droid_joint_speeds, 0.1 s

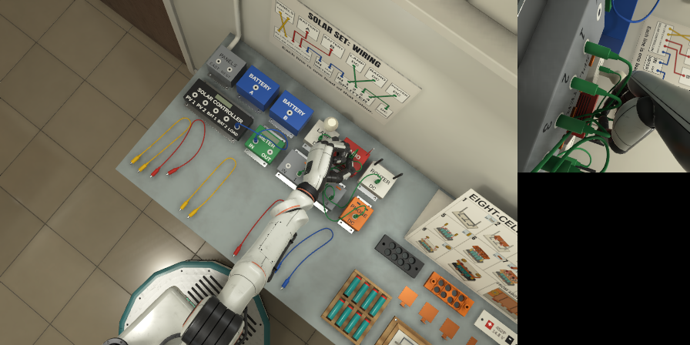R joints -10 31 109 14 -41 -66, 833 80 85, 80 -48 -36, 53 85 5, 0, tips 24 53 155, 26 77 157, 9 63 90, -14 61 80, -31 59 73. Torso joints 431. Base. Camera 441 90 1404, 12 11 -99, 72 -70 1

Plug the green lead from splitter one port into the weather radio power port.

[0.00, 0.04, 0.05, 0.02, -0.10, 0.04, 1.00, 0.000, 0.000, 0.000, 0.000, 0.000, 0.000, 0.000, 0.000, 0.000, 0.000, 0.000, -0.016, 0.000, 0.000, 0.000, -0.001, 0.000, 0.000, 0.00]
